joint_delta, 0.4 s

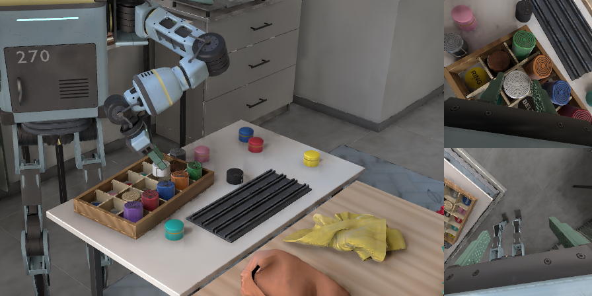R joints 100 42 -62 115 -79 115 -105, 385 -197 371, 0 0 -100, 0 -100 0, 110. L joints 94 39 -114 119 64 -102 -8, 351 284 95, 3 57 -82, 100 -6 0, 51. Torso joints 499. Base. Camera 2035 0 1025, -86 24 -46, 25 97 3

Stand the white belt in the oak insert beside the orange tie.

L462485485462465528501497 B500500500
